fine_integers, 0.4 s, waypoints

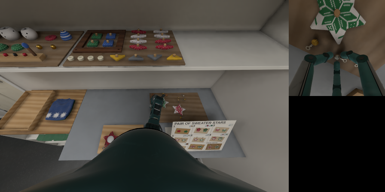R 556 -97 29, 0 0 -100, -100 -5 0, 24, tips 0 -20 152, 18 10 152, -17 10 152. Base. Camera 102 0 878, 56 0 -83, 1 -100 0
55557,-9673,2946,-22754,21659,26,2402,0,-2023,15198,1792,1034,15237,-1733,1001,15245,0,0,0

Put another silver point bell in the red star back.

55562,-9675,2287,-22718,21684,-3,2403,0,-1959,15234,1729,1025,15236,-1792,962,15257,6,0,4
